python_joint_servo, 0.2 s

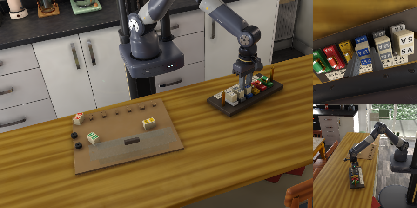R joints -32 54 65 -1 60 17, 533 294 63, 1 -1 -100, 27 -96 1, 26. Torso joints 548. Base. Camera 1523 -341 823, -79 20 -58, 30 95 -9
arm.servo_j([-0.558, 0.950, 1.141, -0.010, 1.046, 0.295])
arm.gripper.move(0.026)
torso.move(0.548)
base.move(0.000, 0.000, 0.000)

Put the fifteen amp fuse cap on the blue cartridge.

arm.servo_j([-0.559, 0.974, 1.147, -0.009, 1.019, 0.295])
arm.gripper.move(0.000)
